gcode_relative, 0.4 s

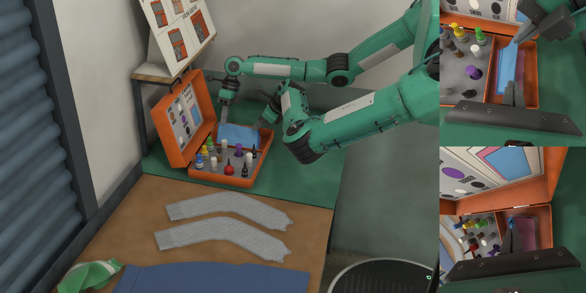R 748 -184 92, 11 37 -92, 0 -93 -37, 2. L 620 -173 96, 59 -10 -80, -9 -99 6, 2. Base. Camera 251 1264 999, 28 -78 -55, -95 -32 -3

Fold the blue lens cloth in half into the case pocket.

T1 G91 G1 X0.1 Y-17.7 Z-13.4 A-0.2 B0.1 C0.2 S0.0
T2 G91 G1 X0.6 Y-18.2 Z-13.3 A-0.4 B-0.3 C-0.3 S0.0
